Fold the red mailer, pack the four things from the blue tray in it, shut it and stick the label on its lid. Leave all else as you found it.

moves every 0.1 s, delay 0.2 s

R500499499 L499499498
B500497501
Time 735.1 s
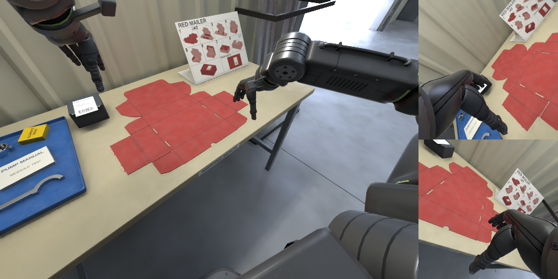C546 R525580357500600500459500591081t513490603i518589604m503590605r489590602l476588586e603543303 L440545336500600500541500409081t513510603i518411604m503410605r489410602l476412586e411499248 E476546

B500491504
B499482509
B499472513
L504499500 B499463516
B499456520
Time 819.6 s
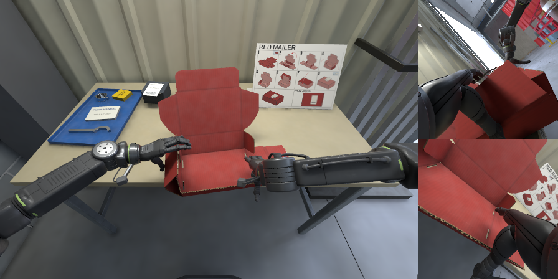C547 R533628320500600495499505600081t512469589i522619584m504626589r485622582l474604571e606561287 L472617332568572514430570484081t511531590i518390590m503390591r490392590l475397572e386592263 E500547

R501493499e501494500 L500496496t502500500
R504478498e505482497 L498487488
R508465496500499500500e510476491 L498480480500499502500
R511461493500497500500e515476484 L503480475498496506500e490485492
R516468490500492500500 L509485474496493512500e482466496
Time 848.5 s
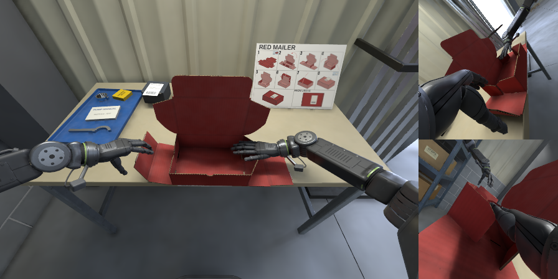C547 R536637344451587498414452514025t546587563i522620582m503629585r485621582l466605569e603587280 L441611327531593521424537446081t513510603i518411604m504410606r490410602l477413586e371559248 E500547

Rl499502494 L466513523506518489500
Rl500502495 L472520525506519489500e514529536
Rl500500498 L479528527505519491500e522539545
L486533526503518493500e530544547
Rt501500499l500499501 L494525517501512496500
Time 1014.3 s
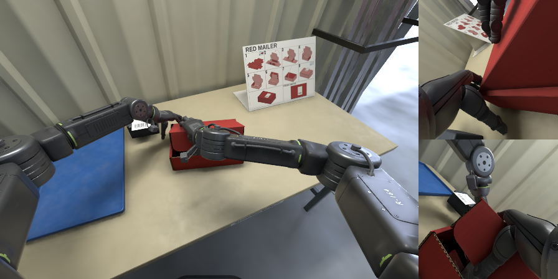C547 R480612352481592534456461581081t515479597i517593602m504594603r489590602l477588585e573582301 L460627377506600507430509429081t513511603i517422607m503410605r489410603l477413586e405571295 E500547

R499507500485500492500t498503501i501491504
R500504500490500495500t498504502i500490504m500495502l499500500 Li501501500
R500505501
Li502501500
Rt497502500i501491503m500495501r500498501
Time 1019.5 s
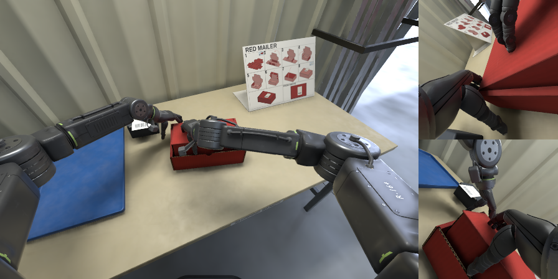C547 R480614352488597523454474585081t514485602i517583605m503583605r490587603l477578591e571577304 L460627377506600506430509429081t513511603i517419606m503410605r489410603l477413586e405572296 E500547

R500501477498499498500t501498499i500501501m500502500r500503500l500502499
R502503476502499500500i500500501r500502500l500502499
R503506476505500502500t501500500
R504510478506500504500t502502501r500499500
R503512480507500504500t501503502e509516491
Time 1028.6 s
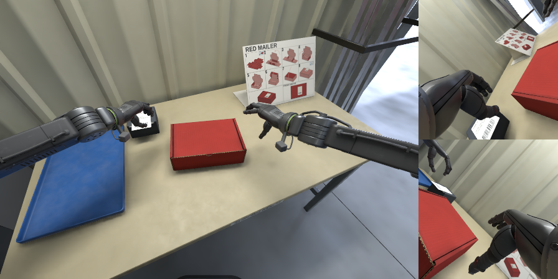C547 R536600358470585544451447569081t513489603i518588605m504589605r489590602l476588585e616563274 L444600363520588542463547420029t513481604i518440605m503440605r489439602l477437592e379567268 E500547

B484532500
B479542500
B476548501
B475549501
B477545500
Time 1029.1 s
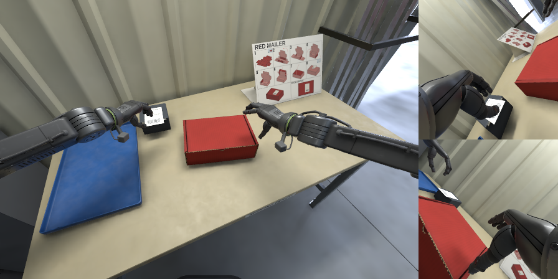C547 R535600357470585544451447569081t513489603i518588605m504589605r489590602l476588585e618563275 L444600362520588543463547420029t513481604i518440605m503440605r489439602l477437592e381567268 E500547

B481537500
B487526500
B494512500
hold
hold
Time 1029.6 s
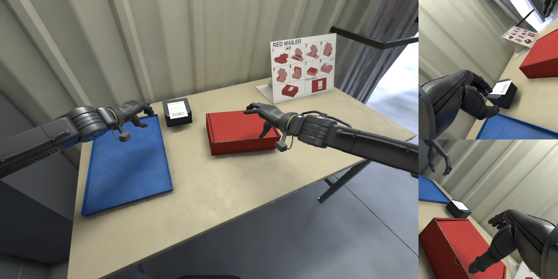C547 R536600358470585544451447569081t513489603i518588605m504589605r489590602l476588585e618563275 L445600363520588543463547420029t513481604i518440605m503440605r489439602l477437592e381567269 E500547

hold
hold
hold
hold
hold
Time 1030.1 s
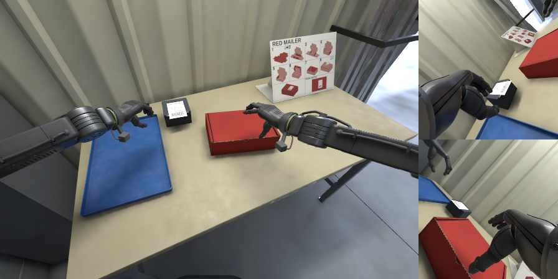C547 R536600358470585544451447569081t513489603i518588605m504589605r489590602l476588585e616563274 L444600362520588543463547420029t513481604i518440605m503440605r489439602l477437592e379567268 E500547

hold
hold
hold
hold
hold
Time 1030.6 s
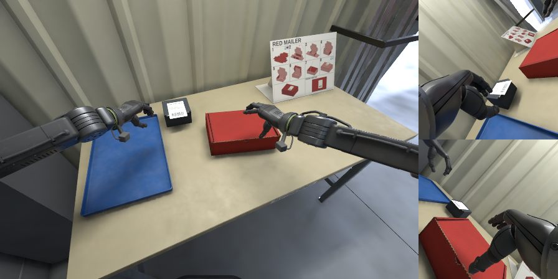C547 R536600358470585544451447569081t513489603i518588605m504589605r489590602l476588585e616563273 L444600363520588542463547420029t513481604i518440605m503440605r489439602l477437592e379567268 E500547

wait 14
R480501505501503501500t499506501i500498500m500498500r500497500l500498501
R460503511502506501500t499513502i500493501m500492501r500492500l501494503
R446504516503507501500t500517501i500489500m500487500r500487500l501491504
R443504517504508501500t500514500m500488500r500487500
R443503516504508502500t500512500i500496498m500489500r500487500l500495503e453526537
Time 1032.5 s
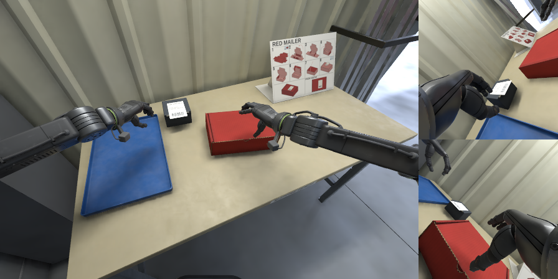C547 R529601360471584545454446570078t513494604i517583606m504587605r489587602l476586587e612567278 L444600363520588543463547420029t513481604i518440605m503440605r489439602l477437592e378567268 E500547

R443503515504508502500t500512500i500494499m500488500r500487500l500492502e449524534
R443503516504508502500t500508500i500489500m500488500r500488500l500488502e445522531
R443503516504508502500t500506500i500487500m500489500r500495500l500485501e441521528
R442503516504508502500t500503500i500493500m500495500r500495500l500494500e439518524
R443504516504509501500i500495500m500497500l500495500e436516520
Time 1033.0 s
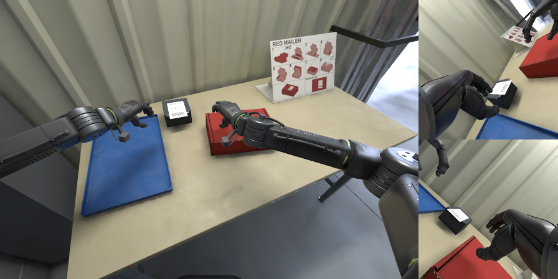C547 R504603368475581552464442573041t513515604i517570605m504567605r489566602l477572591e591578294 L444600362520588542463547420029t513481604i518440605m503440605r489439602l477437592e379567268 E500547

R443504516504509501500t500503500e433512516
R445505515504508502500t501515497i500492499m500495499
R454512514507506503500t500502500i500498500m500499500
R466521513510505503500t500497500i500501500
R481534512513503504500
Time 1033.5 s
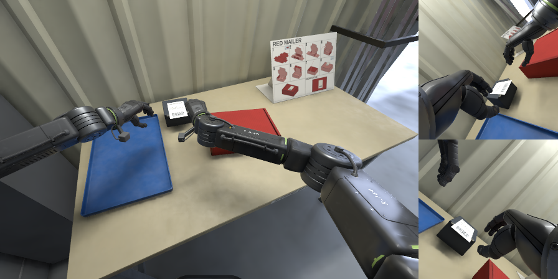C547 R478605376480578559475438574026t513521604i517560605m504560605r490561602l477563592e563585302 L445600362520588542463547420029t513481604i518440605m503440605r489439602l477437592e379567268 E500547

R491540510515501504500e472525486
R497531505511500503500
hold
hold
hold
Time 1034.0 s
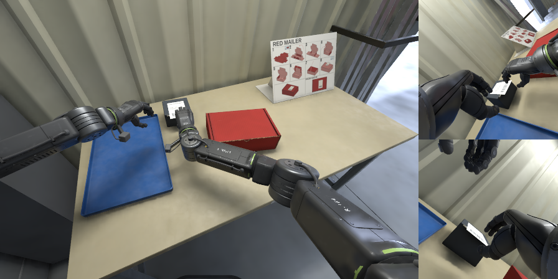C547 R468618382479565573481424563029t513519604i517561605m504560605r490561602l477563592e547594298 L445600362520588542463547420029t513481604i518440605m503440605r489439602l477437592e379567268 E500547

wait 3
R502499499
hold
R502498499
hold
hold
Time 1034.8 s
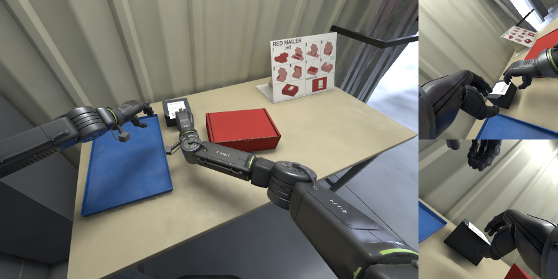C547 R468619382479564573482424562029t513518604i517561605m504560605r490561602l477563592e547595298 L445600362520588542463547420029t513481604i518440605m503440605r489439602l477437592e379567268 E500547

hold
R499503510
R496506520500499500500e478491503
R494506523e473486505
R495504521e473486504
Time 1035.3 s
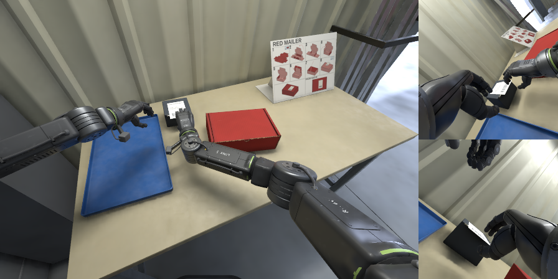C547 R468619383479564574482423562029t513518604i517561605m504560605r490561602l477563592e546595298 L445600362520588542463547420029t513481604i518440605m503440605r489439602l477437592e379567268 E500547

R496501518e473488501
R497499515
R499498508
hold
hold
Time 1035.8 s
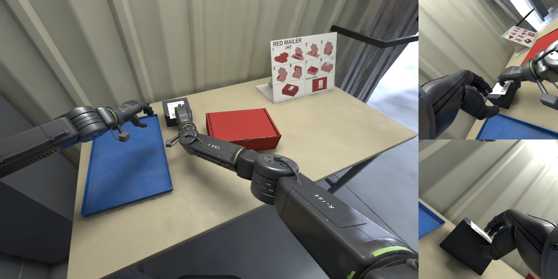C547 R466621393478564573481424562029t513518604i517561605m504560605r490561602l477563592e535589299 L445600362520588542463547420029t513481604i518440605m503440605r489439602l477437592e379567268 E500547

hold
R501499499
Rt500502500i500498500m500497500r500498500l500497500
R501498499t500504500i500496500m500495500r500496500l500495500
Ri500496500m500495500r500496500
Rt500503500i500496500m500495500r500496500l500495500
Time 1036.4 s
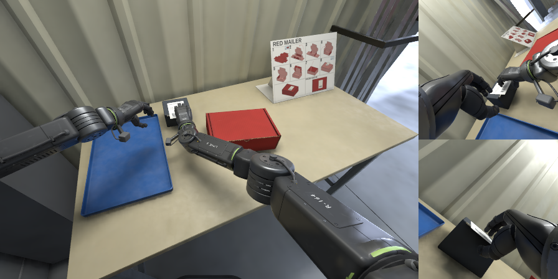C547 R465621394478565573481424562029t513519604i517560605m504559605r490560602l477562592e533589299 L445600362520588542463547420029t513481604i518440605m503440605r489439602l477437592e379567268 E500547

R501498498t500503500i500496500m500495500r500496500l500495500
Rt500503500i500496500m500495500r500496500l500495500
Rt500503500i500495500m500495500r500496500l500495500
Rt500503500i500495500m500495500r500496500l500495500
Rt500503500i500495500m500495500r500496500l500495500
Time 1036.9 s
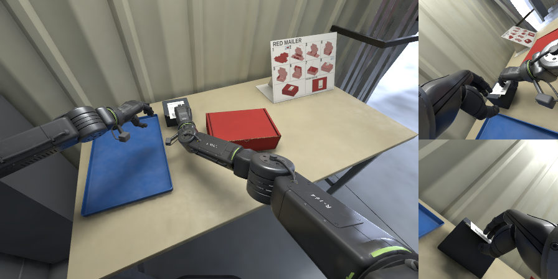C547 R465621394478565573481424562016t513524604i517554605m504551605r490554602l477554592e533589299 L445600362520588542463547420029t513481604i518440605m503440605r489439602l477437592e379567268 E500547

Rt500504500i500495500m500499499r500496500l500495500
Rt500504500i500495500m500500499r500496500l500495500
Rt500504500i500495500r500496500l500496500
Rt499500500i500499500m500499500r500495500l500497500
Rt500505498i500496498m500498499r500495500
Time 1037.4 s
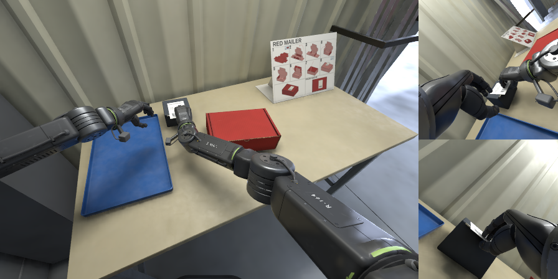C547 R465621394478564573481424562007t513528604i518547606m504548605r490548602l477546592e533589299 L445600362520588542463547420029t513481604i518440605m503440605r489439602l477437592e379567268 E500547

Rt501511496i500493497m500497499
Rt501513496i499492497m500497499r500498499
Rt501512496i499493497m500497499r501497499
Rt502511496i499492497m500495498r501496498l500499500
R501500500
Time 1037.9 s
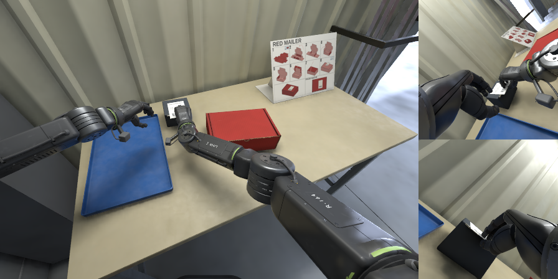C547 R465621394478564573481423561003t513531603i518546605m504547605r489544603l477543592e533589299 L445600363520588543463547420029t513481604i518440605m503440605r489439602l477437592e379567268 E500547

Rt501509497i500491497
R501500499
R501500499
hold
R501499499
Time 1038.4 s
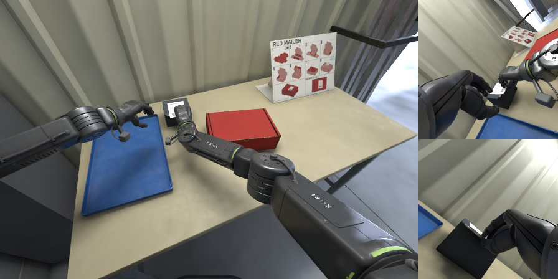C547 R465620394478564574481423561000t513533603i518545605m503547605r490544602l477543592e533589299 L445600363520588543463547420029t513481604i518440605m503440605r489439602l477437592e379567268 E500547

hold
R501499499
R501499499
R501498499
R501497499
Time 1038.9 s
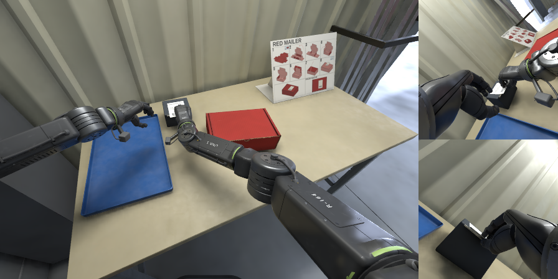C547 R465620394478564573481423561000t513533603i518545605m503546605r490543602l477542592e533589299 L445600363520588542463547420029t513481604i518440605m503440605r489439602l477437592e379567268 E500547

R501490501
R500483503
R499476505t501509497i499492496l500499500
R499472505i499493497m500498500
R499466506r500501500
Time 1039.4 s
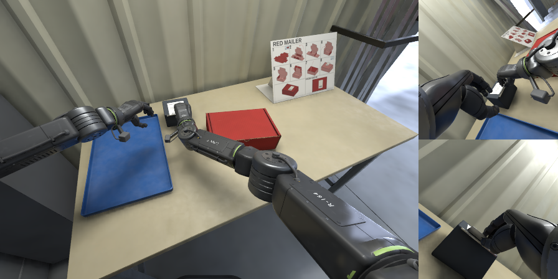C547 R465617395478564573481424562000t513534603i518543605m503544604r490542601l477542592e534587300 L445600362520588542463547420029t513481604i518440605m503440605r489439602l477437592e379567268 E500547

R498463507
R498461507t501509497i499493497m500497498l500499500e498477508
R498464507e497474508
R500475504e498480506
Re498490503
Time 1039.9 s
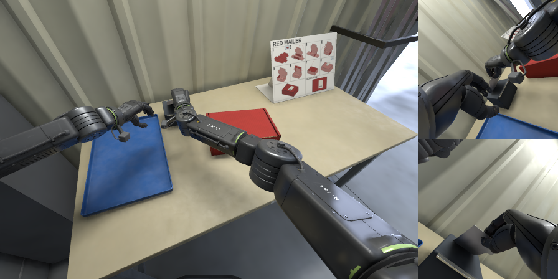C547 R464603399478565573481424562000t513534603i518543605m503544605r490542601l477541592e535580303 L445600362520588542463547420029t513481604i518440605m503440605r489439602l477437592e379567268 E500547

R501496499
hold
hold
hold
Lt512496500i501491500m500496501
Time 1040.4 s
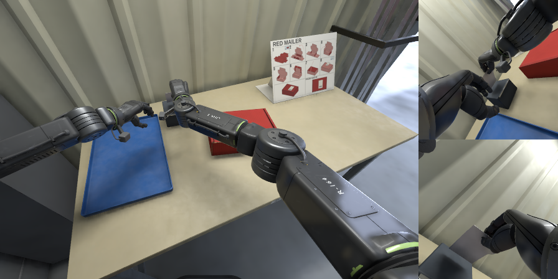C547 R463596400478565573481424562000t513534603i517543605m503544604r490542601l477541592e535575305 L445600362520588542463547420029t513481604i518440605m503440605r489439602l477437592e379567268 E500547

Lt534478493i502471497m500481503r499489502l499497500
Lt542461481i504451485m500453496r498468499l495485497
Lt530449467i504455480m500441483r497453489l492472490
Lt505450463i503469479m500454479r497454479l491467483
Lt491466474i501486488l494475483
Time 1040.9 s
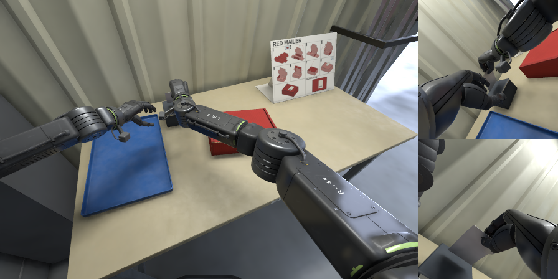C547 R463596400478565573481424562000t513534603i517543605m503544604r490542601l477541592e535575305 L445600362520588542463547420036t545464599i520411603m503419608r488426604l476432592e379567268 E500547

Lt486476482i500494494m501492492r499487489
Lt487488492r500495495l499495494
R505499498 L504499499500501500500t494496498i500499499l500498498
R521497493502502500500 L516502503498506502500t498499500m500499499
R539495487501503500500 L530505507496511504500
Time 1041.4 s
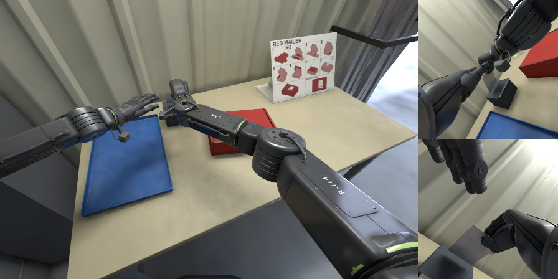C547 R463597400477565572481424562000t513534603i517543605m503544604r490542601l477541592e535575305 L445600362520588543463547420025t548413563i522380582m504372586r485380583l467398572e379567268 E500547

R553493484500504501500e561504504 L541506510494515505500t502501500
R557493483500504500500e561501500 L544506511494516506500t501501500
R556493483500504500500e558498496 L543505511494516506500t499500500
R555493482500504500500e554500492 L542505512494516506500t499500500
R555495483500504500500e552499489 L542505513494516505500
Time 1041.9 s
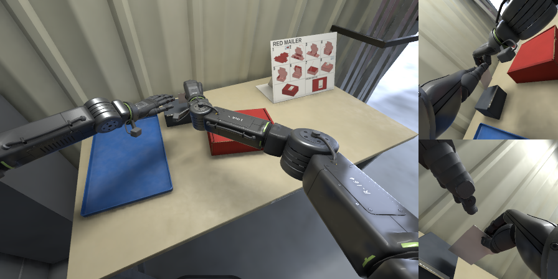C547 R480594395481564574484423562000t513534603i517543605m503544604r490542601l477541592e555577306 L457602366521592533447539425025t547413562i522379581m504371585r486379582l467397572e385565278 E500547

R556497483500504500500e550499486 L544506514494516505500
R557499483500504500500e549498483 L545506514494515506500
R557500483500504500500 L545506514495515506500
R556501483500504500500 L546508512496514504500
R556501483499504500500 L546512511496511503500
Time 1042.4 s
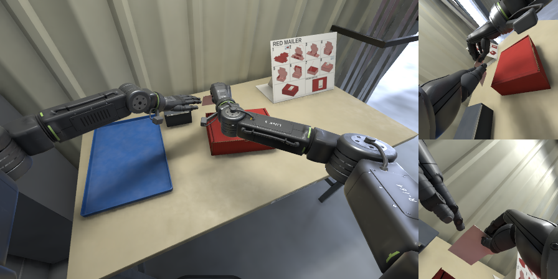C547 R505593388486564576488423563000t513534603i517543605m503544604r490542601l477541592e579576301 L476606372519596518426526437025t546413562i522379581m504371585r486379582l467397572e402563294 E500547

R556501482499504500500e541495474 L547519508498506502500
R553502483500503500500e537494474 L544522506
R536509488500502500500 L530517503
R517517493 L514508500
R504521492
